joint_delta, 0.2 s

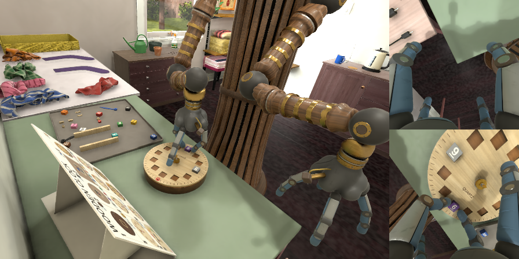R joints 31 22 -68 106 22 -113 133, 557 -41 63, 0 0 -100, 1 -100 0, 29, tips 0 -24 179, 134 0 167, 0 24 179, -137 0 165. L joints -30 45 78 98 -45 -104 33, 629 439 106, 0 0 -100, 0 -100 0, 195, tips 0 110 179, 110 0 179, 0 -110 179, -110 0 179. Torso joints 431. Base. Camera 1187 285 603, -76 -37 -54, -50 86 10

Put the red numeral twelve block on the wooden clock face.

R500503503508505491496522t500487500i511500492m500513500r492500493 B500500500
